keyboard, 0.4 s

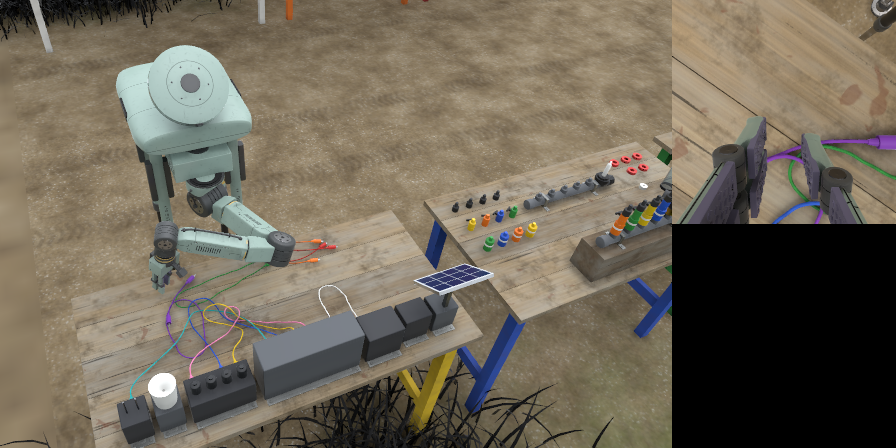R -465 1489 1169, -19 98 4, 51 6 86, 26. Base. Camera 2399, 5 71 71, 100 -7 0

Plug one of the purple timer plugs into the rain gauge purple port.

> a3 w17 e32
